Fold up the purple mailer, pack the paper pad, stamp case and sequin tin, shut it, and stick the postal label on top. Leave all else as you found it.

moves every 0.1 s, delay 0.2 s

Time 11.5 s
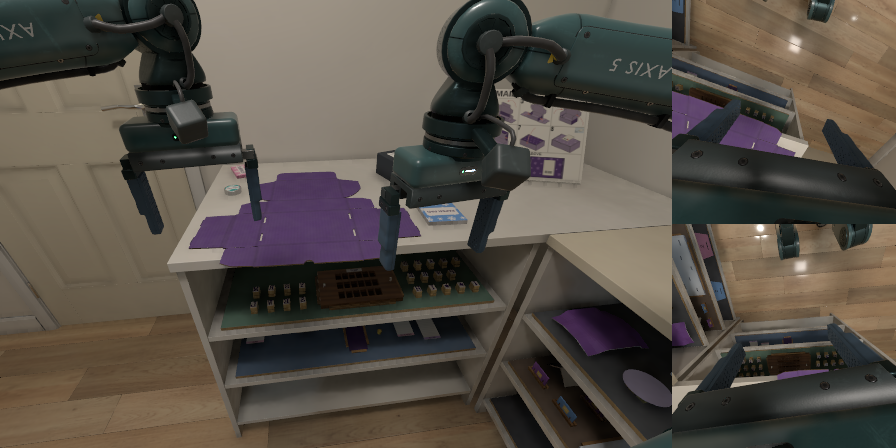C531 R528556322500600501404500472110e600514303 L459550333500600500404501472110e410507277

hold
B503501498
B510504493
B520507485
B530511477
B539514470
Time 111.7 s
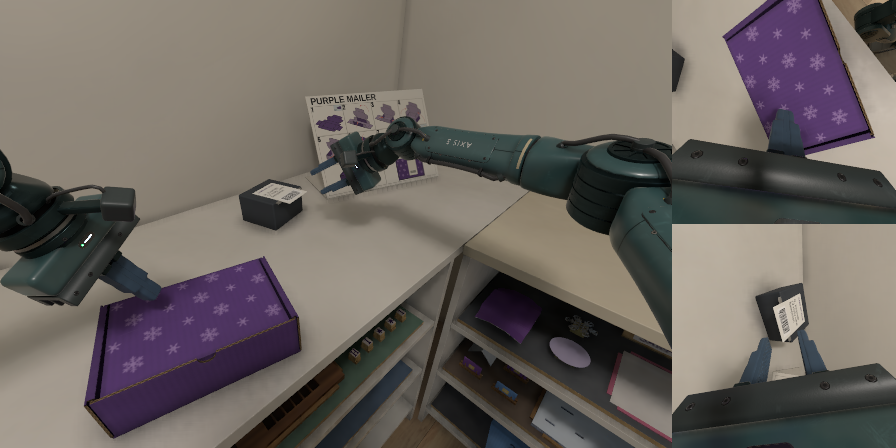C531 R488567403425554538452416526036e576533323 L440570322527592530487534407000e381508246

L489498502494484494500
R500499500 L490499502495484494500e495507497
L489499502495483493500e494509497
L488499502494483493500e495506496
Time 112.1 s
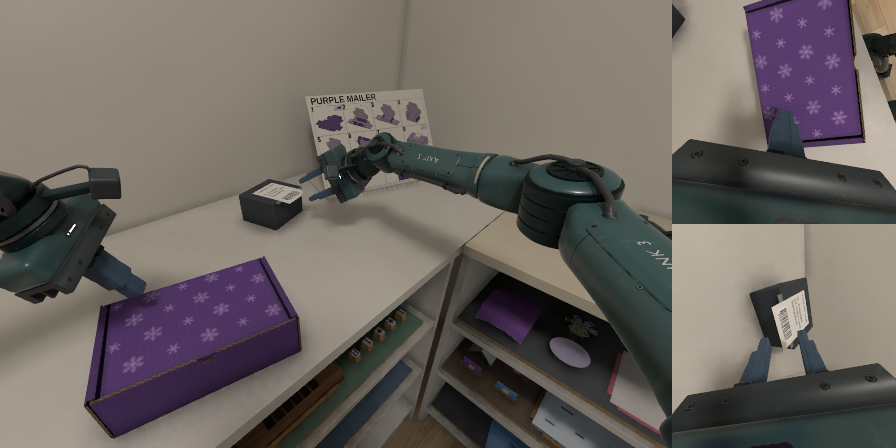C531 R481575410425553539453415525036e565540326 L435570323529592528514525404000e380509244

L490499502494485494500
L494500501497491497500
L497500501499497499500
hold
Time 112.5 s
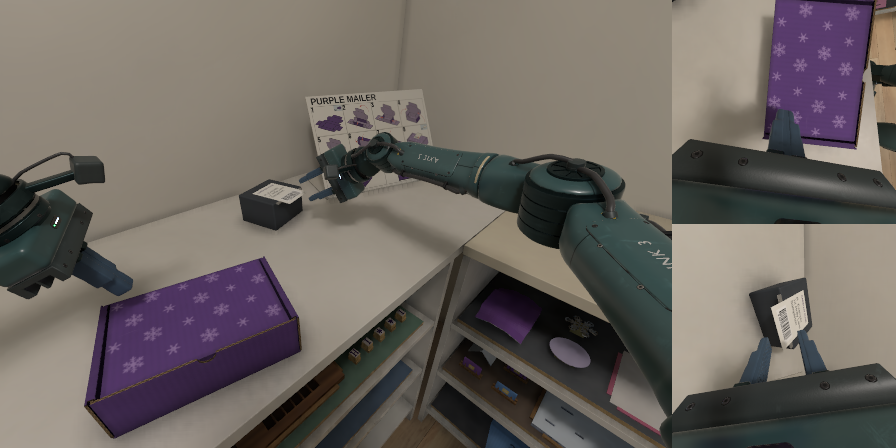C531 R481575410425553540453415525036e565540326 L430569324531591528540514410000e377511243

L501500500500500500500
hold
hold
hold
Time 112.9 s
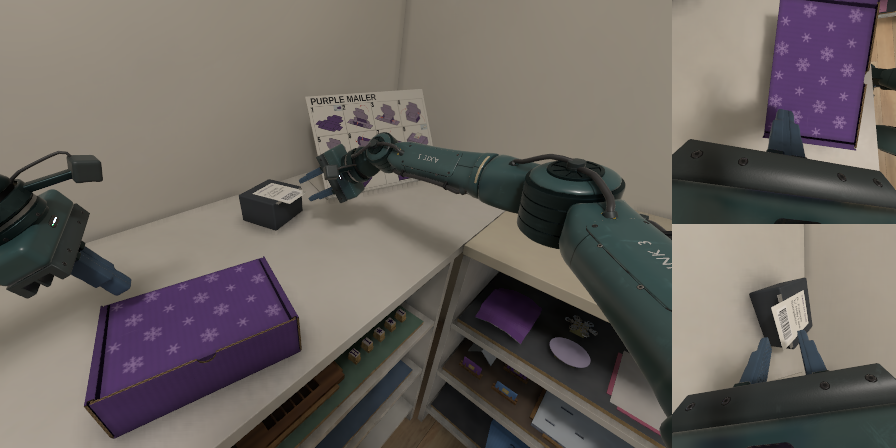C531 R481575409425553540453415525036e565540326 L430569324531591528541514410000e377512242

hold
R494505502
R488510505
R485513506
R486512507500500500490
R489507506
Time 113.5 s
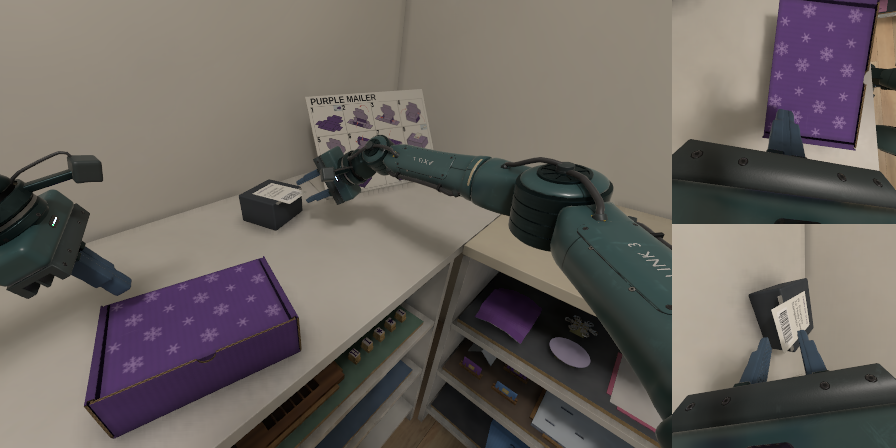C531 R479576410425553540453415525036e561541327 L430569324531591528541514410000e377512242

R493505504
hold
hold
hold
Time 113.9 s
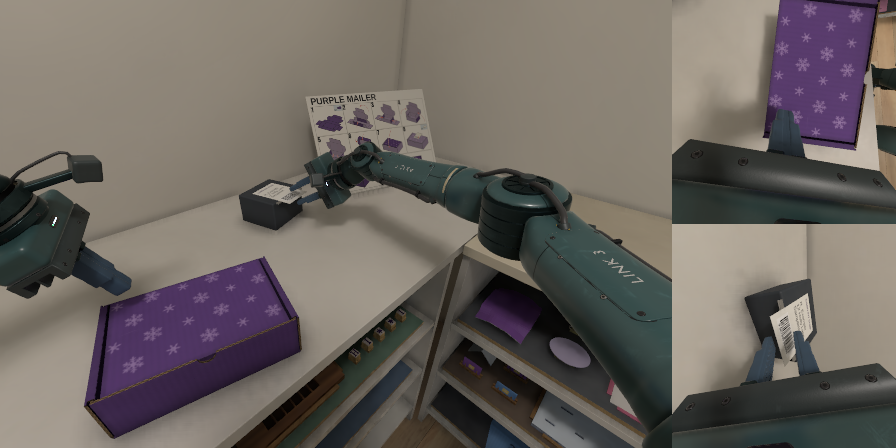C531 R473581413425553539453415525026e554545327 L430569324531591528541514410000e377512242

R500500500500500500474
hold
hold
hold
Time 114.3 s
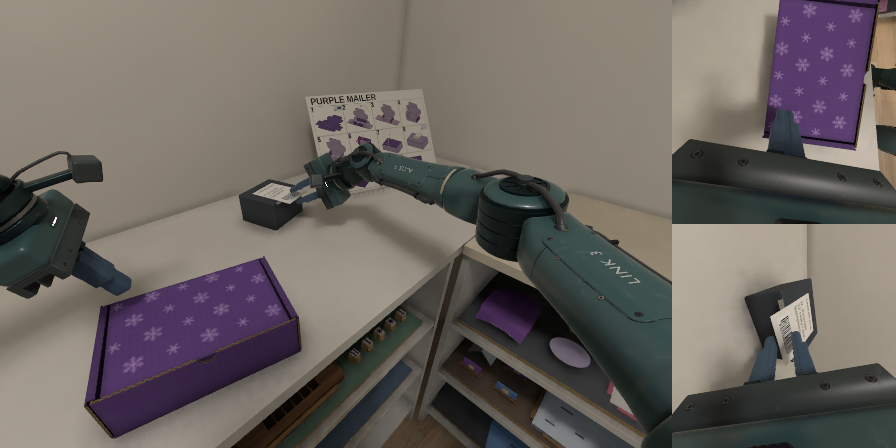C531 R473581413425553540453415525017e554545327 L430569324531591528541514410000e377512242

hold
hold
hold
hold
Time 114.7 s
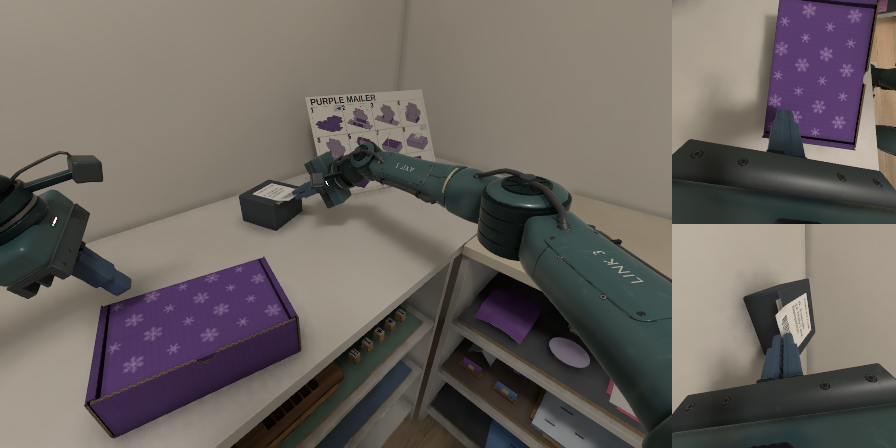C531 R474580413425553540454415524002e554545327 L430569324531591528541514410000e377512243

R501494499
R505482496
R514466491
R520453487
R515453479499502499500e531461491
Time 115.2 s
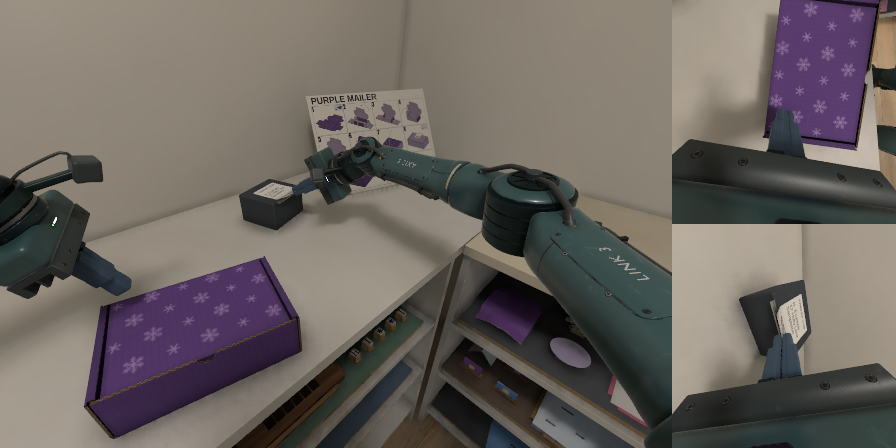C532 R474576412425553540453415525000e556542327 L430570324531591528541514410000e378512242

R506462470499504498500e530457486
R496475460499506498500e524454482
R488488452498509498500
R483497449497510498500
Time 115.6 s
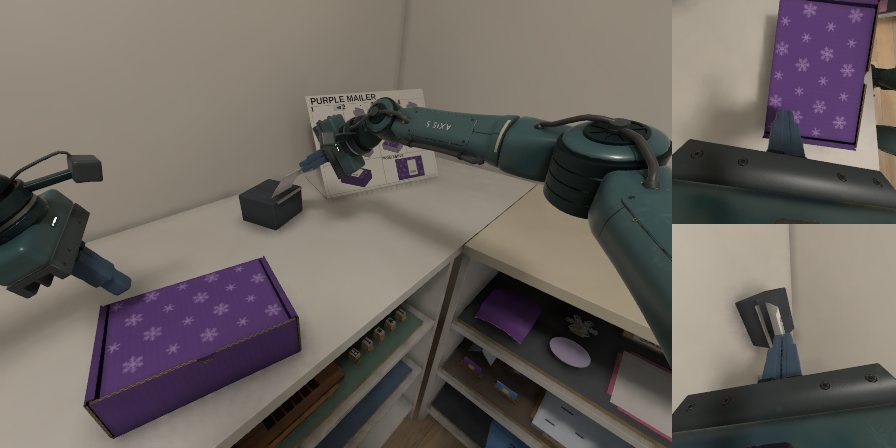C531 R480558403427554542453416526000e570526323 L430569324531591528541514410000e377512242

R482499450498509498500e482440471
R485500458498508499500
R489499468498507499500e469456469
R492500473498506499500e476470475
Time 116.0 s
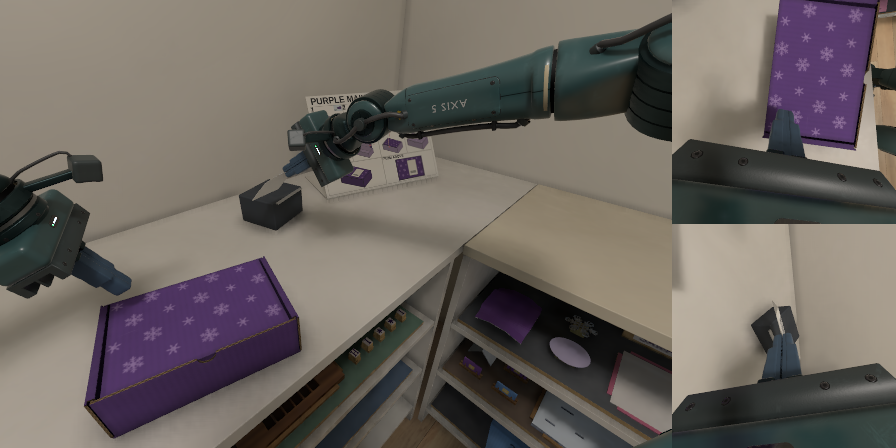C531 R474554382434557550454418534000e569502312 L430569324531591528541514410000e377512242

R491500471498506499500e484480481
R489500466498507499500e493488488
R486499463498508499500e501497496
R485499458498509499500e502502502
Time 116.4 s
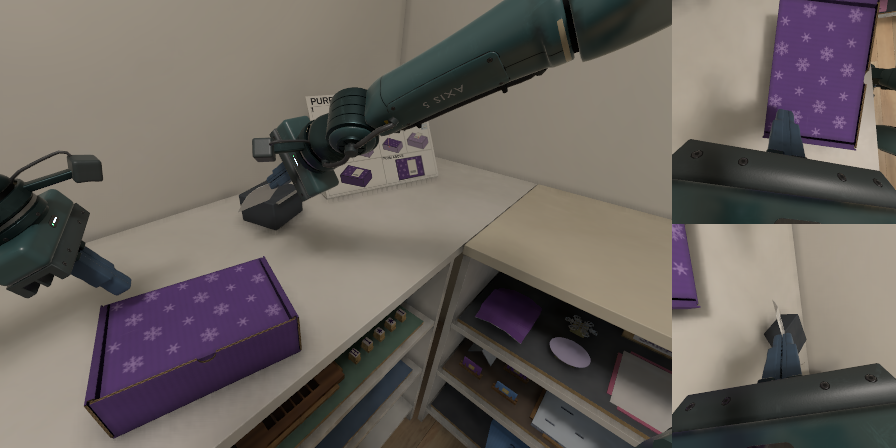C531 R470554369440559554456419540000e558486301 L430569324531591528541514410000e377512242

R484500453498509498500e497504505
R483499449498510498500e486498498
R482499448497510498500e474489487
R482499448497510498500e467484479 L498500499
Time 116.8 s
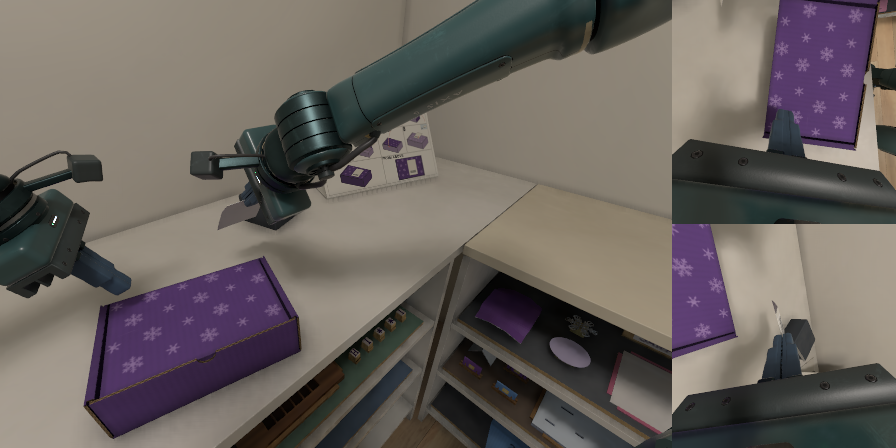C531 R465554353447561559459421546000e558486300 L430569324531591528541514410000e377511242

R482499449498509498500e465485476 L498500499
R487500463499507499500 L498500499500499500500
R495500485 L499500499
R500500499499500500500
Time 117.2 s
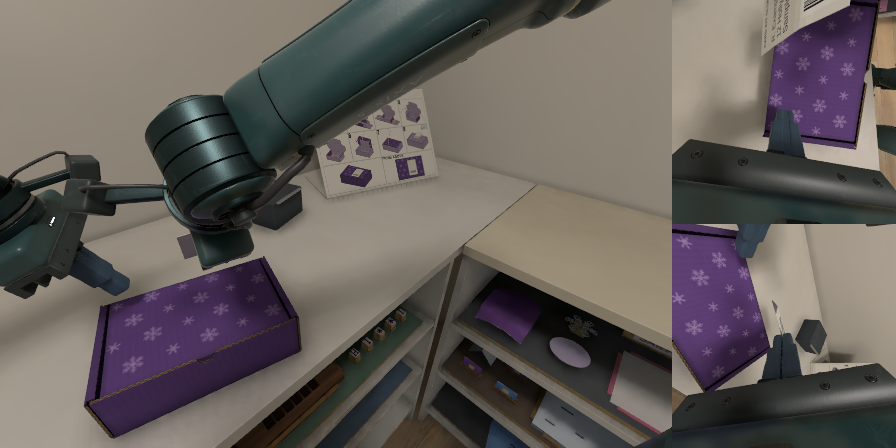C531 R457553328460565564465424555000e545481292 L429569324531591528541514410000e377512242

hold
hold
R500513500
R501526498
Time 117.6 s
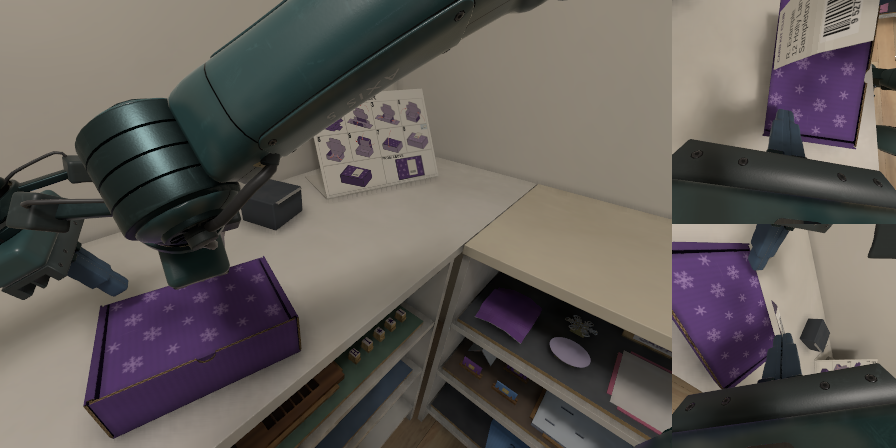C531 R456553324462566565467425557000e542480290 L429569323531591528542514410000e377512242

R504534491
R508534486 L503500502
R509532484e484505501 L517501510501500498500
R509528485 L532503519502501496500
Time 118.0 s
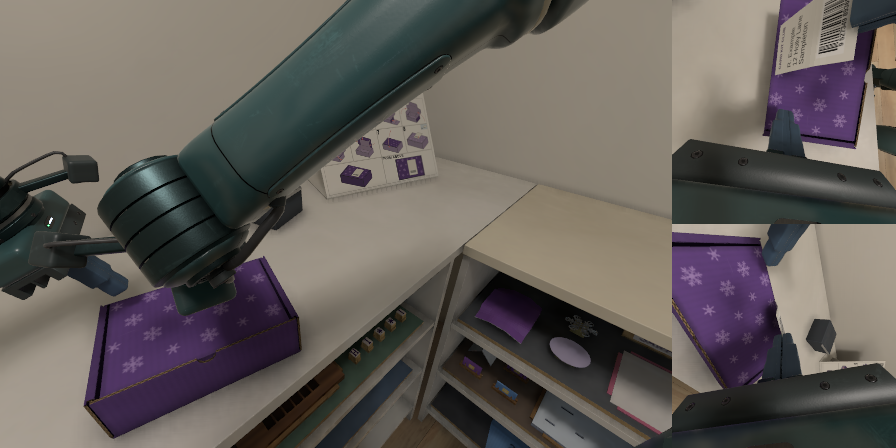C531 R456562323462566565466425557000e539482292 L429569323531591528542514410000e377512242

R507522489 L539504523503501496500
R504517493 L539505523503500495500
R502509497 L533512519503500496500e516499525
L525519515502501497500
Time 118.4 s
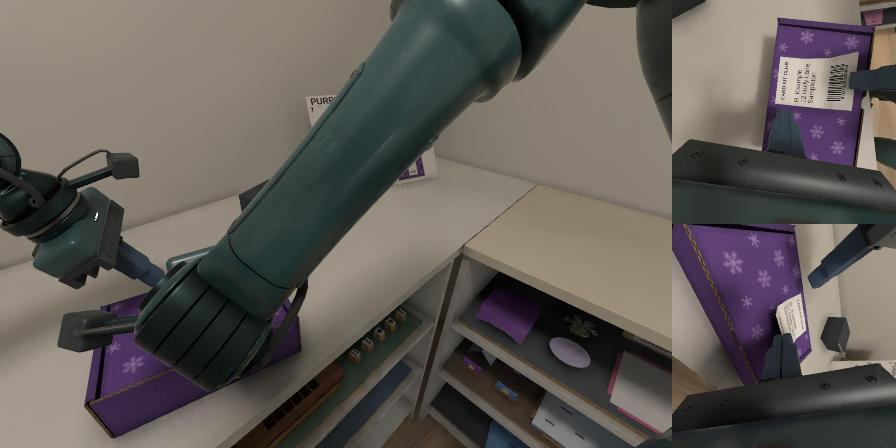C531 R460573317461566565466425557000e533484294 L438570329534589530542514410000e382511251

R500500499500500500500 L514519508
L504514503501500499500
L500507500
R500500500
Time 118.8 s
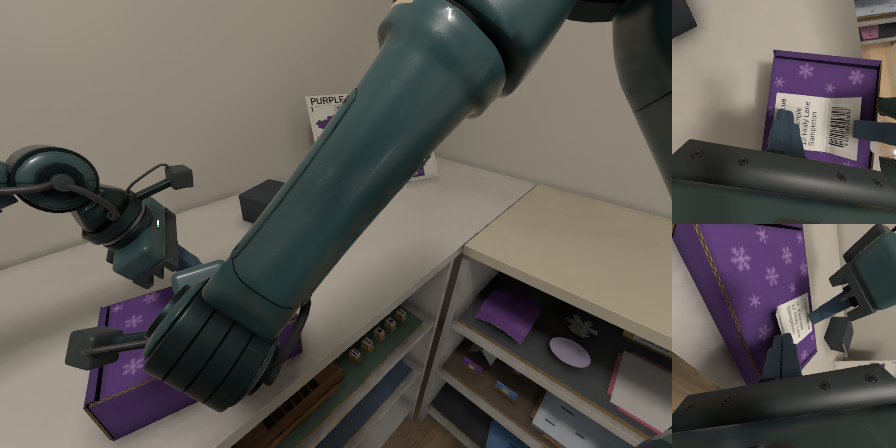C531 R460576315461566565466425557000e531485294 L451577337539586532542514410000e387512260

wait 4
R501500500
hold
hold
R501500500500500500516
hold
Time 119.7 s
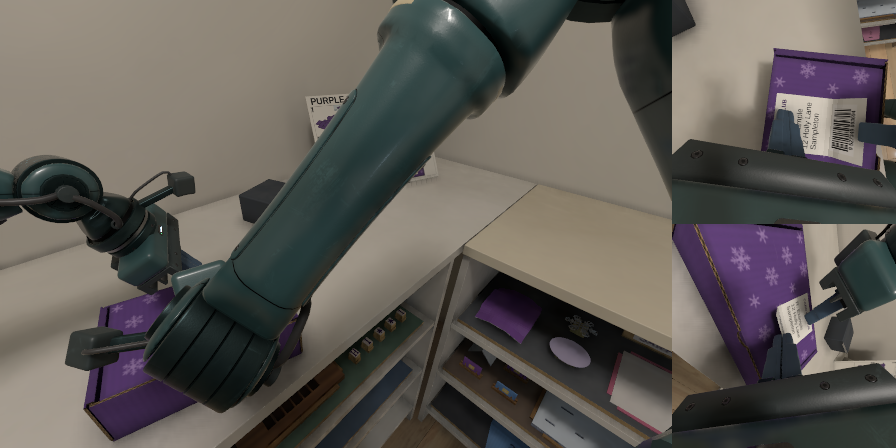C531 R461576315461566565466425557000e531485294 L452578337539586533542515411000e387512260

L499502500
L499502500
R503498495500499501500
R508496486499497502500
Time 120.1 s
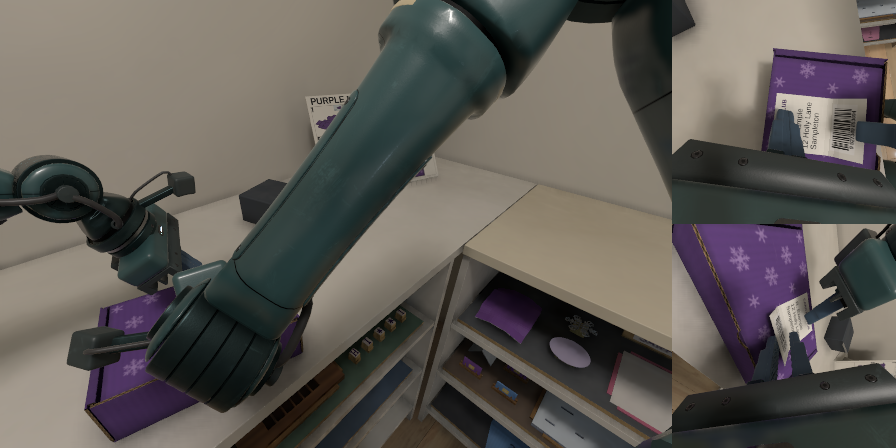C531 R461577315461566565467425557016e532485294 L452578337539586533542515411000e387512260

R512499478497493504484
R515505474494489507500
R511514480493488509500e524514524
R505525492494488509500e518528534
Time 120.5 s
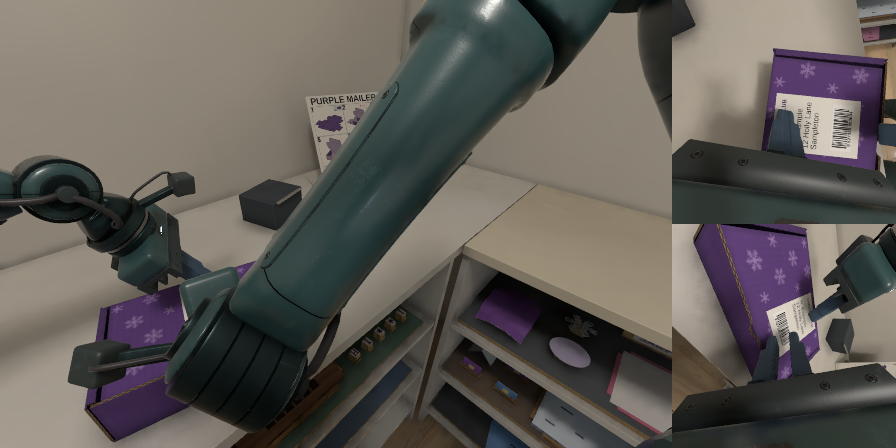C531 R464576310456566561466425556011e536484295 L452578337539586533542515411000e387512260

R499526502495490508500e515534535 L501502496
R496517507497493505500e514528527 L506502488
R497512507498496502500 L511503479
R496506506 L512502476
